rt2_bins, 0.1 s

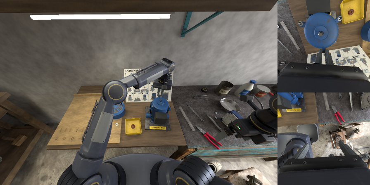R 173 -381 1172, 0 0 -100, 0 -100 0, 104. L 505 -166 1074, -1 0 -100, 27 96 0, 10. Base. Camera 52 -5 1575, 69 -2 -73, -3 -100 0

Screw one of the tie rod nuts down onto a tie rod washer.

0 128 128 128 128 128 128 14 128 128 128 128 128 128 197 128 128 128
